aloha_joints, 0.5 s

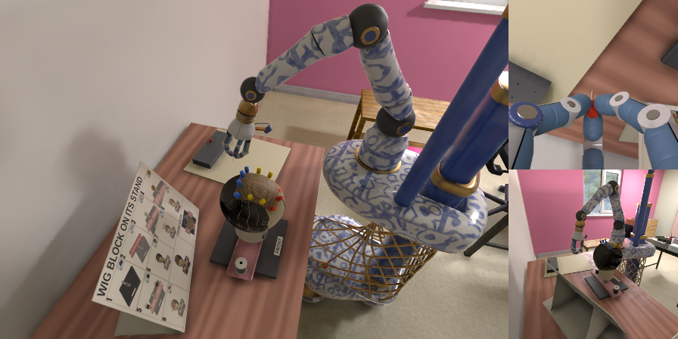R joints -44 28 -14 104 13 35 -81, 488 281 166, 19 14 -97, -26 96 9, 5, tips 0 -11 145, 8 5 146, -10 5 146. Torso joints 517. Base. Camera 48 861 823, 37 -60 -71, -84 -54 2
[-0.761, 0.490, -0.237, 1.821, 0.220, 0.616, -1.422, 0.03, 0.000, -0.011, 0.145, 0.008, 0.005, 0.146, -0.010, 0.005, 0.146, 0.517, 0.000, 0.000, 0.000]

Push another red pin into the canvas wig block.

[-1.073, 0.135, -0.306, 2.148, -0.030, 0.493, -1.018, 0.08, 0.000, 0.008, 0.135, -0.016, -0.009, 0.127, 0.014, -0.008, 0.128, 0.517, 0.000, 0.000, 0.000]
